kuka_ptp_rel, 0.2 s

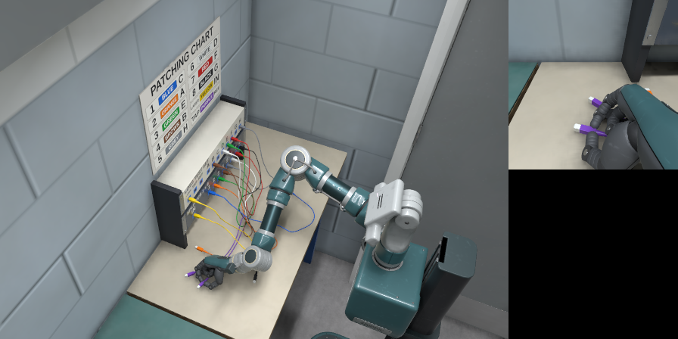R joints 101 16 -121 111 -151 64 -25, 555 107 0, 28 51 -81, 93 -36 9, 0, tips 18 36 106, 19 55 108, 7 45 64, -10 41 57, -21 41 51. Torso joints 548. Base. Camera 146 774 1345, 25 -65 -72, -92 -39 4

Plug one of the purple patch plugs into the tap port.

PTP_REL {A1 1.99, A2 0.23, A3 1.40, A4 2.59, A5 3.23, A6 3.32, A7 0.36}
SET_thumb({thumb_x -1.0, thumb_y -5.2, thumb_z 3.3})
SET_index({index_x -0.9, index_y 4.7, index_z 3.4})
SET_ring({ring_x -0.3, ring_y 0.7, ring_z -1.0})
SET_little({little_x -0.4, little_y 1.2, little_z -1.0})
